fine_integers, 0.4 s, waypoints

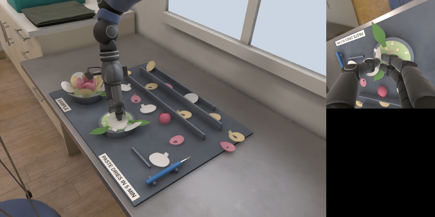R 401 -408 81, -23 -29 -93, 59 72 -36, 0, tips 0 -13 176, 15 9 178, -15 6 177. Base. Camera -132 -900 634, 69 41 -60, 53 -85 3
40075,-40793,8085,-9969,-28037,5313,0,0,-1271,17580,1517,895,17762,-1517,617,17740,0,0,0

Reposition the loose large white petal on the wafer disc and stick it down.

40039,-40856,9673,-9957,-28018,5326,50,0,-1158,17468,1517,770,17708,-1517,518,17660,-8,0,0
